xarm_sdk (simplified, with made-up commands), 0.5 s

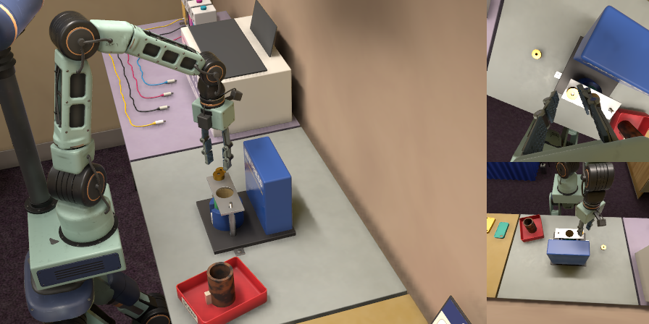R 398 105 167, 0 0 -100, 67 -75 0, 47. Base. Camera 110 -1371 1279, 19 78 -60, 96 -27 -5
arm.set_servo_cartesian([398.2, 105.1, 167.0, 180.0, 0.1, 41.7])
arm.set_gripper_position(288)
base.move(0.0, 0.0, 0.0)

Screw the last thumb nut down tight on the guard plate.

arm.set_servo_cartesian([419.5, 194.6, 165.6, 180.4, 0.5, 104.5])
base.move(0.2, 0.0, 0.0)
